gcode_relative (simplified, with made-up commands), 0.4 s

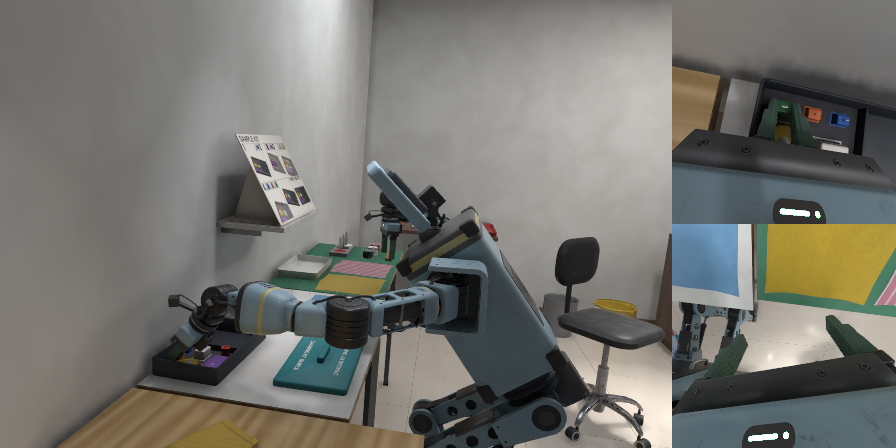R 343 -376 924, 0 1 -100, 38 -92 -1, 110. L 733 497 795, 61 1 -79, 1 -100 0, 18. Base. Camera 76 1581 1352, 23 -96 -16, -97 -25 6

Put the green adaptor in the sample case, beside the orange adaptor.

T1 G91 G1 X18.2 Y21.2 Z-17.4 A0.0 B0.0 C9.9 S68.0
T2 G91 G1 X-0.5 Y-0.1 Z-0.4 A-0.1 B0.2 C0.0 S32.8
